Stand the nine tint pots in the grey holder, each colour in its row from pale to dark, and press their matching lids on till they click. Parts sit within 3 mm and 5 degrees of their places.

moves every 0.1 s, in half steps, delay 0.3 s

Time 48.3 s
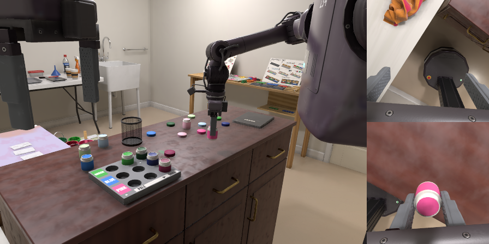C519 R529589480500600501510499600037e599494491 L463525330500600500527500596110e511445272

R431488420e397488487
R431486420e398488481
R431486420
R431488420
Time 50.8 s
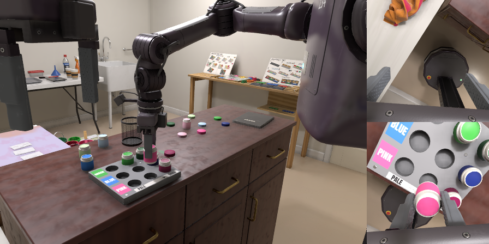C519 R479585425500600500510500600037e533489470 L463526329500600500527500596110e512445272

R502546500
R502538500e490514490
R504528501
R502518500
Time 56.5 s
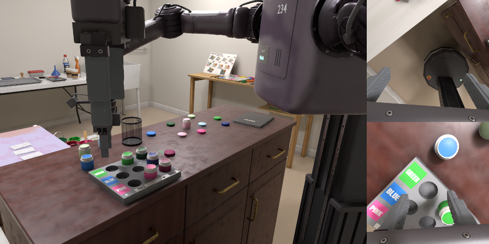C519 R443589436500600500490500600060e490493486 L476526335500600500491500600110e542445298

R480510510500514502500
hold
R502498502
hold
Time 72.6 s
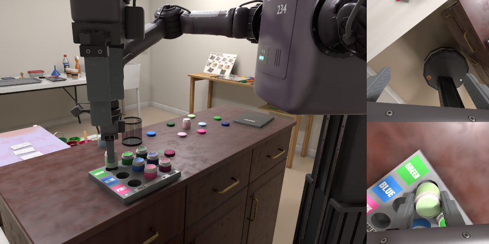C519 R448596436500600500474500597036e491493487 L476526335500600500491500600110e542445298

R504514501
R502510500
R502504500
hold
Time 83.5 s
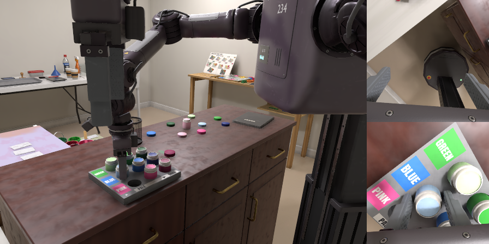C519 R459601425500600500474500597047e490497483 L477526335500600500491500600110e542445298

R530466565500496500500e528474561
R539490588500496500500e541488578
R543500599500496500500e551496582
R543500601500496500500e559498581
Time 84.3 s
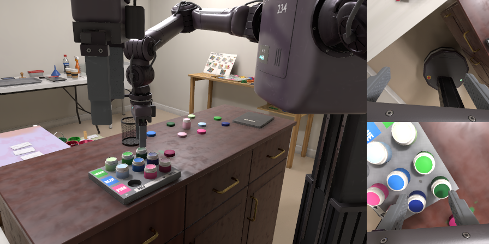C519 R470587453499600499470500595060e504488509 L477525335500600500491500600110e542445298

R543500599500496498500
R543500599
R545500599502498500500
R545500599502496500500
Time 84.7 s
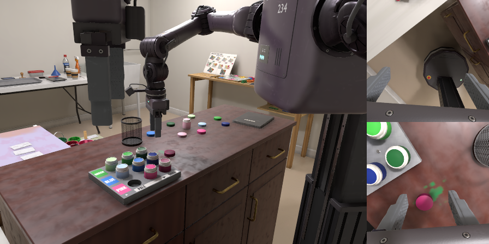C519 R479587472500600500467500594060e523489525 L477526335500600500491500600110e542445298

R543500599500496500500
R544500597500496500500
R545500597502496500500
R543500599502496500500
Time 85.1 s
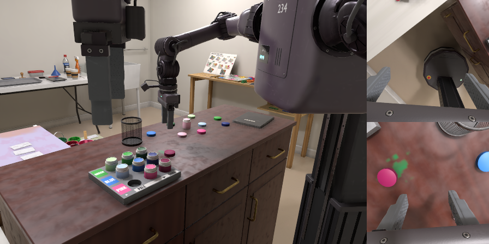C519 R489588497500600500464500593060e546494534 L477526335500600500491500600110e542445298

R543500599e560496498
R544500597502496500500e550486496
R542500592502496500500e537480497
R540500586500496500500
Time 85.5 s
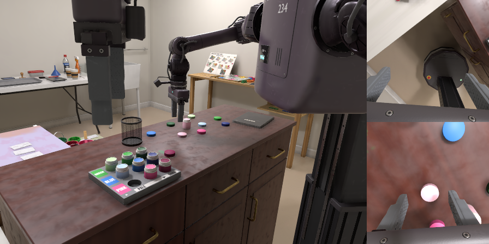C519 R499588520499600499462500592060e566497535 L477526335500600500491500600110e542444299

R533510570
R523518548502496500500
R512514523
R505504505
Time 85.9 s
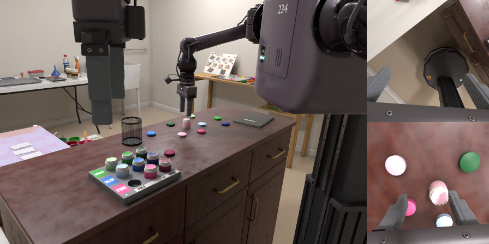C519 R507589540500600499459501591060e576494534 L477525335500600500491500600110e542445299

hold
hold
hold
hold
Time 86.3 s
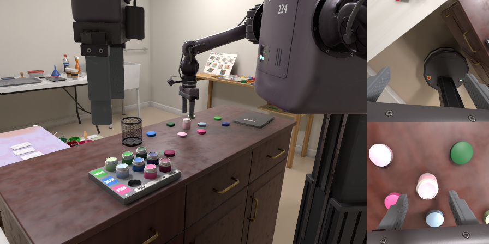C519 R509591545500600500458500591060e577493534 L476526335500600500491500600110e542445299

hold
R501498496
hold
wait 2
R500518498
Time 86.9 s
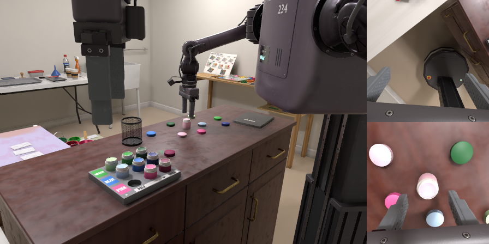C519 R509591545499600500458500591060e577493534 L477526335500600500491500600110e542445299

R498540498
R498544498
R500534498
R502522498
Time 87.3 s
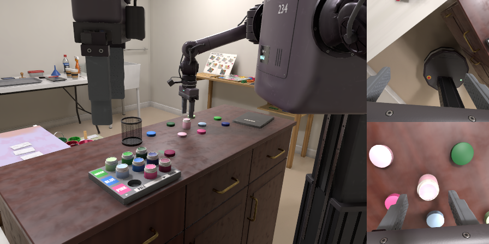C519 R509593544499600500458500591060e576493534 L477526335500600500491500600110e542445299

R503512496500500500460
R505504497500500500460
R502500498500500500460
R502500498500500500460
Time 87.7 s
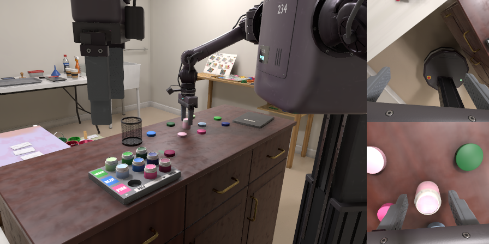C519 R509601544500600500458500591060e572493535 L476526335500600500491500600110e542445299

R502500498500500500460
hold
hold
hold
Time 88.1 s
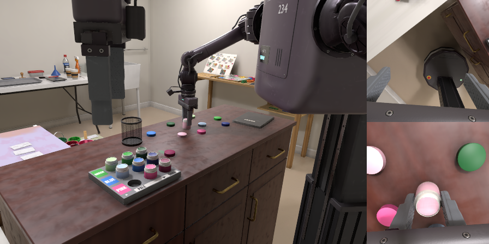C519 R509602544500600500458500591037e571493535 L477525335500600500491500600110e542445299

hold
R499472496
R494446489e517504497
R479448465502498500500
R461464443500494500500
R450478426500492500500
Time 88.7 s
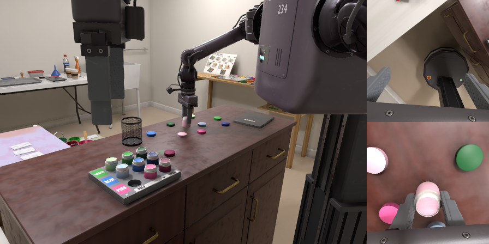C519 R508598544500600500458500591037e572493535 L476526335500600500491500600110e542445299

R445486417500494500500
R446488413500494500500
R451488412500492500500
R453486411500492500500
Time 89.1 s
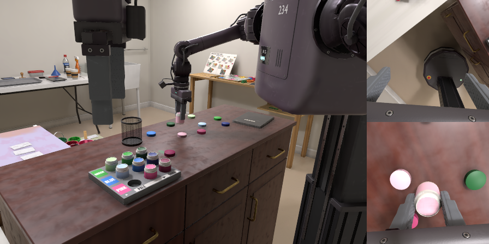C519 R499592531500600500454500589037e569494535 L477525335500600500491500600110e542445299

R455486409498494502500
R460488406498494502500
R462488405500492500500e417500485
R464486405500492500500e413496478
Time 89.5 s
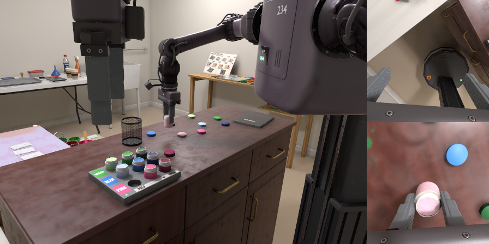C519 R487589511500600500449500586037e555495535 L477526335500600500491500600110e542445299

R466486405500494500500e416496473
R471488404500494500500e417498467
R473488401500492500500
R478490399500492500500
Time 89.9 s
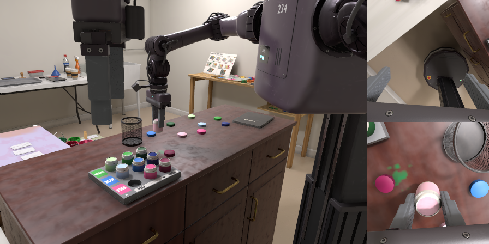C519 R478587491500600500445500583037e538495532 L476526335500600500491500600110e542445299

R482492400500494500500e419492449
R484492399498494502500e422482441 Le496500501
R486492399500492502500e426472434
R490494400500492500500e429480426
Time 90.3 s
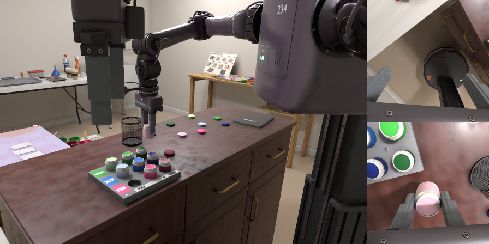C519 R472585469500600500440500580037e520494523 L477526335500600500491500600110e542445299

R494494399500492500500e436482424
R497492397500494500500e442480417
R500492400500494500500e448484414
R503494405498492500500e458478414
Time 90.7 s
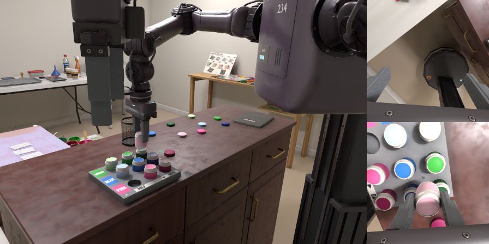C519 R469584449500600500436499577037e504490509 L477526335500600500491500600110e542445298

R504496411498492502500e466480416
R506506430500494502500e475500432
R506516450500494500500e482514449
R505512476
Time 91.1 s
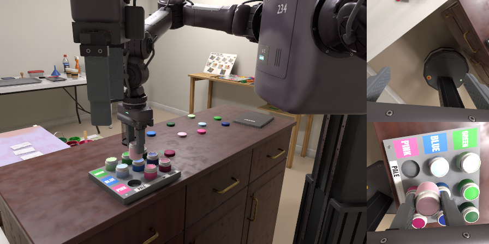C519 R469583424500600500432500573037e493485490 L477526335500600500491500600110e542445298

R501502494
hold
hold
hold
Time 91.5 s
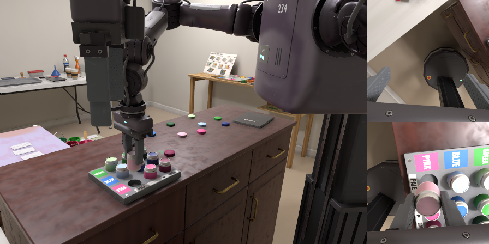C519 R469585414500600501429499571037e489486479 L476526334500600500491500600110e542445298

hold
R501498504
hold
R503498505
hold
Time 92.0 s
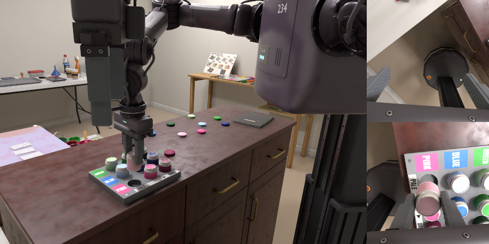C519 R469585415500600500429499571037e489486479 L477526335500600500491500600110e542445298

hold
hold
R502520502
R500540502
R502546502
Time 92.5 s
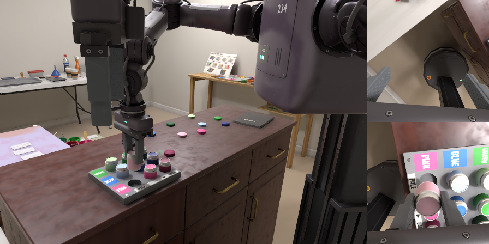C519 R469585415500600500429499571037e489486480 L477526335500600500491500600110e542445298

R502542502
R502532502
R502522500
R504518501
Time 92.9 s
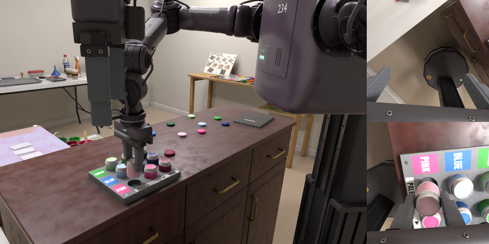C519 R469592415500600501429499571037e488490478 L477526335500600500491500600110e542445298

R504516503
R502514502
R502510500
R502506500
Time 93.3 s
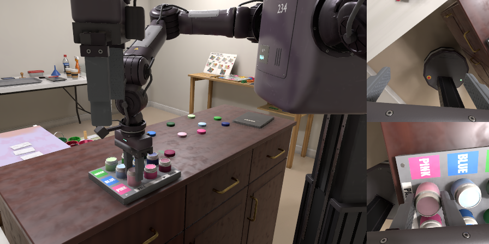C519 R469599415500600501429499571037e488494477 L477526335500600500491500600110e542445298

hold
hold
R502500502500500500510
hold
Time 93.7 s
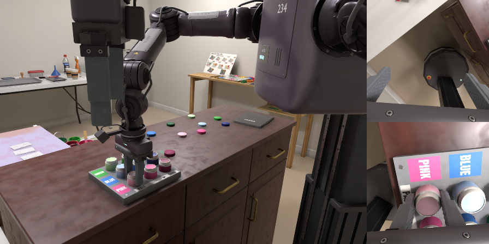C519 R469601415500600500429499571037e488495477 L477526335500600500491500600110e542445298

hold
hold
hold
hold
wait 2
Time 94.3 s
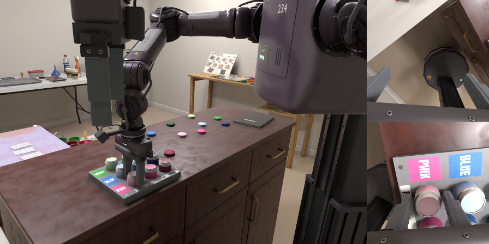C519 R469601415500600500429500571047e488495477 L477526335500600500491500600110e542445298

R504468501e500480502
R503438505500500500513e502460509
R500434520
R502446541
R502472570
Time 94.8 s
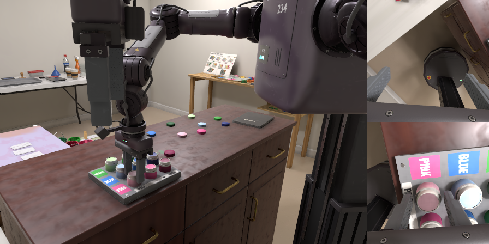C519 R469596415500600500429499571047e488493477 L476526335500600500491500600110e542445298

R502496592
R505506603
R509506606e544494576
R513506605e550494576
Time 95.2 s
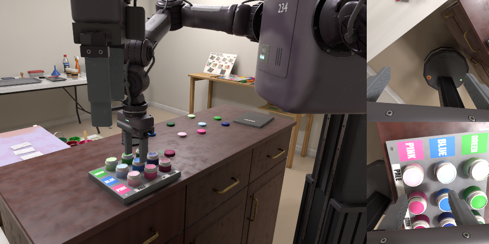C519 R469588427500600501429499571060e491486487 L477526334500600500491500600110e542444298

R518506602e556500575
R522506602e561502570
R526506601e568506567
R529506600500500500500e575516564
